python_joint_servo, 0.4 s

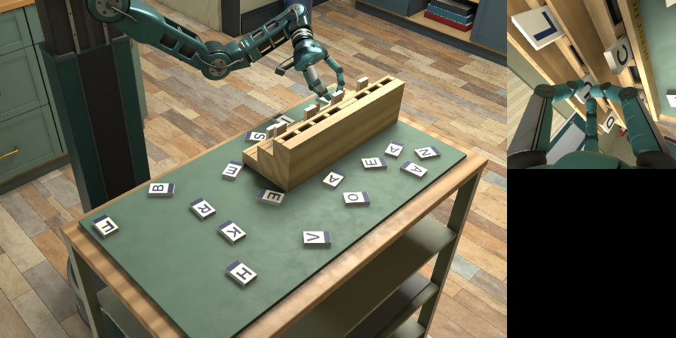R joints -70 44 73 -78 -108 -74, 451 432 977, 71 5 -71, -42 84 -35, 18, tips 0 -22 153, 5 3 146, -21 12 153. Torso joints 610. Base. Camera 1337 -547 1776, -60 49 -63, 63 78 0
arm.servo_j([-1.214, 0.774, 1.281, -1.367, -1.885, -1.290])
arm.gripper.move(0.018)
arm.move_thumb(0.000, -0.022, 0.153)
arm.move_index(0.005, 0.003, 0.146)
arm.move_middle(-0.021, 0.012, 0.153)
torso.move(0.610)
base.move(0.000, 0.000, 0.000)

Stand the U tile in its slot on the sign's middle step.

arm.servo_j([-1.215, 0.774, 1.279, -1.367, -1.886, -1.289])
arm.gripper.move(0.013)
arm.move_thumb(0.000, -0.021, 0.151)
arm.move_index(0.016, 0.009, 0.150)
arm.move_middle(-0.016, 0.009, 0.149)
